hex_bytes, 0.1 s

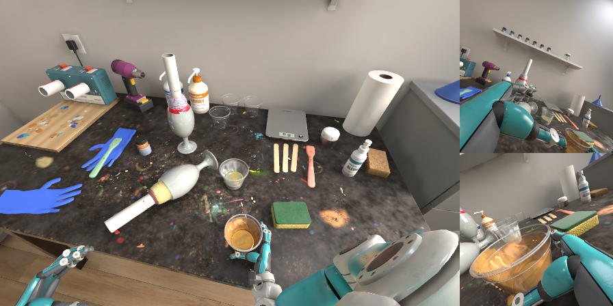R 40 492 198, -67 21 71, 71 -6 70, 63, tips 10 -24 71, 14 84 72, 2 84 74, -9 85 71, -20 79 59. L -222 345 78, 96 5 29, 26 36 -90, 63, tips 10 8 81, 14 -69 82, 3 -70 83, -8 -70 80, -19 -69 68. Head -33 45. Camera 1286, 0 70 71, 100 0 0

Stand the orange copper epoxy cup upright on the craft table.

8008008008008008000008008008008008008008008008008008008008058107F4800800800800800800000800800800800800800800800800800800800800800800800800
